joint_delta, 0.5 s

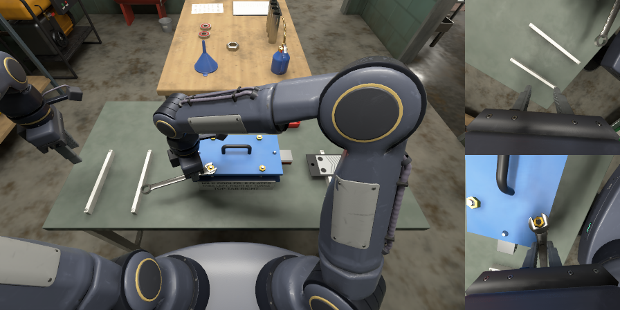R joints -41 41 15 93 -24 65 -44, 341 112 937, 0 0 -100, -93 -36 0, 19. L joints 14 1 -7 96 -19 75 -77, 358 410 1016, 0 0 -100, -87 -50 0, 45. Torso joints 450. Base. Head 0 55. Camera 45 3 1452, 57 0 -82, 0 -100 0

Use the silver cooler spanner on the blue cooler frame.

R535479555542474499321482 L500499500501500500500500 B500500500
